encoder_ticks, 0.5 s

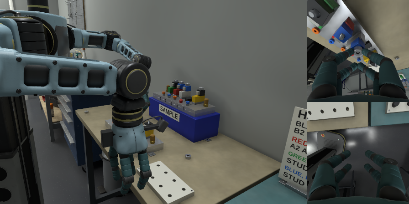R joints 92 108 -104 133 -99 81 -81, 297 -403 991, 0 0 -100, 28 -96 0, 32, tips 19 -24 131, 19 24 131, -19 24 131, -19 -24 131. L joints 89 46 -106 115 -82 60 42, 381 76 969, -13 -34 -93, 93 -36 0, 15, tips 19 16 130, 19 -15 131, -19 -7 127, -19 6 127. Torso joints 781. Base. Camera 264 -788 1288, 20 93 -30, 98 -21 2
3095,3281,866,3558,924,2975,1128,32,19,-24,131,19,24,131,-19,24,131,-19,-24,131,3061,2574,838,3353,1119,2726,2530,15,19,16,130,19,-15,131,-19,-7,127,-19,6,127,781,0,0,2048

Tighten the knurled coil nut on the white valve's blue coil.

3101,3286,857,3561,920,2973,1127,31,19,-24,131,19,24,131,-19,23,131,-19,-24,131,3053,2379,856,3171,1198,3021,1694,0,18,6,127,19,-1,125,-19,-2,125,-19,2,125,783,0,0,2048
